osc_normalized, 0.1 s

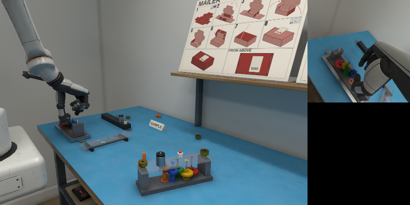R 403 357 74, 5 3 -100, 91 41 6, 15, tips 24 41 155, 25 92 156, 9 62 105, -14 57 94, -30 55 85. Base. Camera 93 -605 361, 61 76 -23, 78 -62 -1

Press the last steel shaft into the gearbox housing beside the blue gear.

[0.062, -0.007, 0.072, 0.001, -0.002, -0.033, 0.79, 0.002, -0.023, 0.001, -0.001, 0.015, -0.001, 0.000, 0.000, 0.000, 0.000, 0.000, 0.000, 0.000, 0.000, 0.000, 0.000, 0.000, 0.000]
